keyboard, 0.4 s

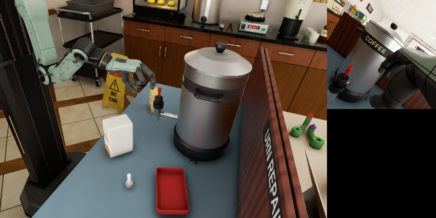R -53 437 786, 48 87 -3, 87 -48 -9, 62, tips 20 16 149, 31 97 150, 8 96 150, -14 49 80. Camera 726, 4 56 83, 100 -7 0

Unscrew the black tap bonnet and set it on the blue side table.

> d6 f13 w19 i6 e13 j2 x1
